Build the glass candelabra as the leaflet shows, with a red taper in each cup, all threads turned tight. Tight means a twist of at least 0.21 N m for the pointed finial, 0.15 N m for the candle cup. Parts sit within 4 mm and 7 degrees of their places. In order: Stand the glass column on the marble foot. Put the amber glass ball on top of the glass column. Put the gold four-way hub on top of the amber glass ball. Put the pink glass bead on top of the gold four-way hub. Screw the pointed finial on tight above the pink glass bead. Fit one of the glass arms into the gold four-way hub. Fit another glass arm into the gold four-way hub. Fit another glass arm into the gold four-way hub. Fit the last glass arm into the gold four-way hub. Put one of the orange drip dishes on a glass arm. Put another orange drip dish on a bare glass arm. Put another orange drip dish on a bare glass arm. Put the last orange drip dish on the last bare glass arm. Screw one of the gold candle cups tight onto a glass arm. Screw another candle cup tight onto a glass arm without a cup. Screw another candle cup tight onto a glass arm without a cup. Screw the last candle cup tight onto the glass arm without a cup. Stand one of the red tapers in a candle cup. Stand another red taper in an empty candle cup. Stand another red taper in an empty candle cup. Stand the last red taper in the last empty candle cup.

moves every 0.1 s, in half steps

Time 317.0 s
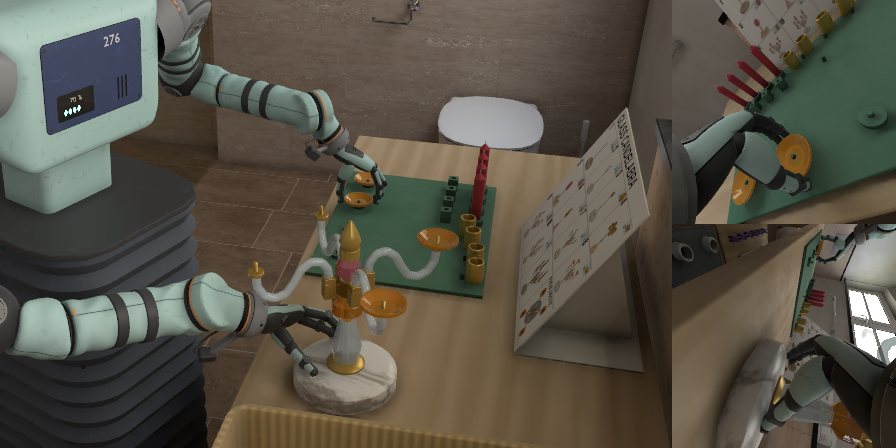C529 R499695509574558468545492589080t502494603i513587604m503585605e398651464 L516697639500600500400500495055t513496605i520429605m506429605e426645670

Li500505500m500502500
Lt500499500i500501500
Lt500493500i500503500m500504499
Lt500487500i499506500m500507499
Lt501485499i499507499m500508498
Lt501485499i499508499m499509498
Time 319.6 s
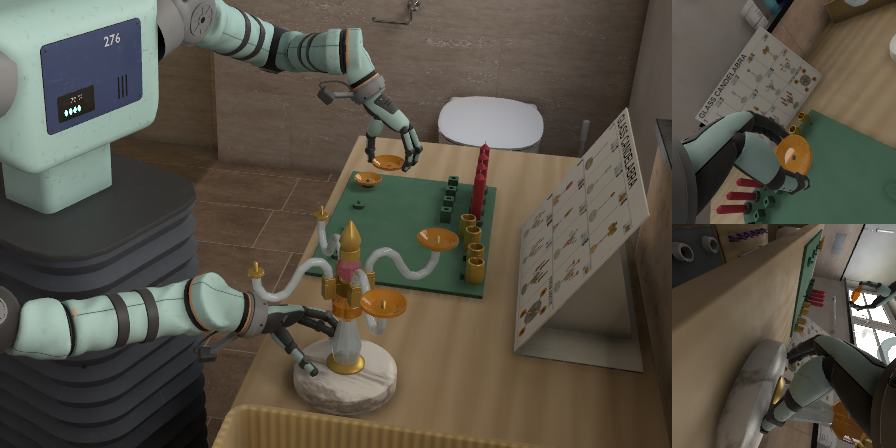C529 R499695509574558468545492589080t502494603i513587604m503585605e398651464 L527655594500600501410499543051t512494605i520430605m505430605e472631669

R498512496 L498450400498530501500e584484448
L493456398498530501500e579486439
R498510496 L487460396498530501500e573490431
L480466396498530501500e567498425
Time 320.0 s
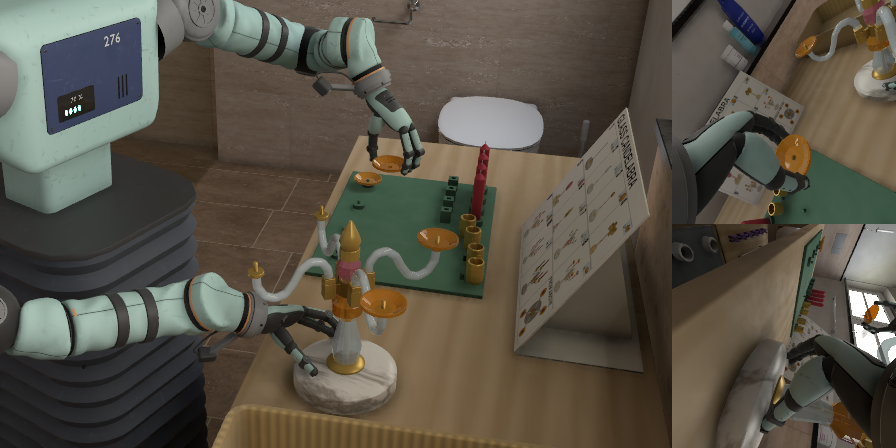C529 R499695509574558468545492589079t503494603i513587604m503585605e398651464 L525646572500600502421499562051t512494605i520430605m505430605e490627656

L471472396498530501500e557504419
L467478396498530501500e550508414
L462480396498530501500e542508411
L457484398498530501500t502485499e536510408
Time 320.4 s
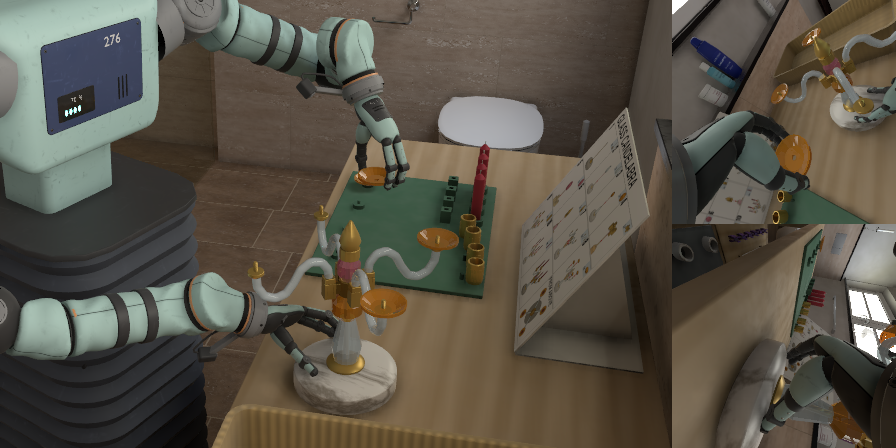C529 R499695509574558467545492589079t503494603i513587604m503585605e398651464 L517642550500600503437498578051t512494605i520430605m505430605e502628637

L453484398498530501500e528510405
L451486399498532501500e521508404
L450482402498534501500e514502405
L445482405498534501500e509500403
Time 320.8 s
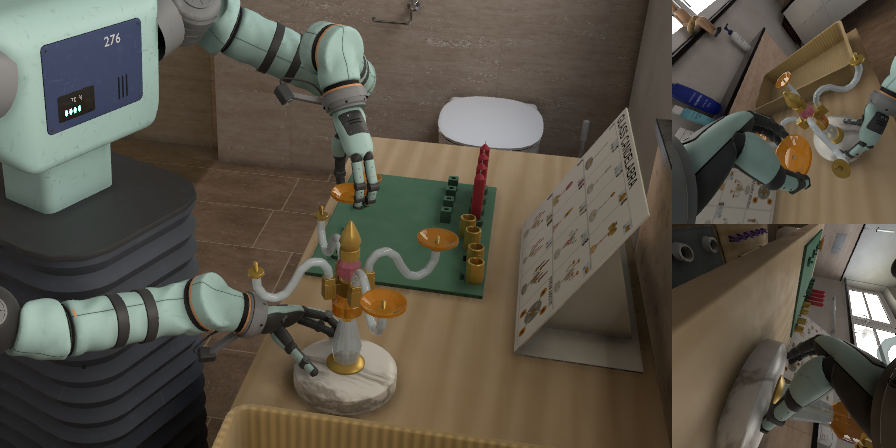C529 R499695509574558467545492589079t502494603i513587604m503585605e398651464 L507639528501600503458498591051t513494605i520430605m505431605e507628616

L440480409498536501500e504498406
L438478415498538501500e498496409
L438476422498538501500e493492416
L438476426499538503500e489490421
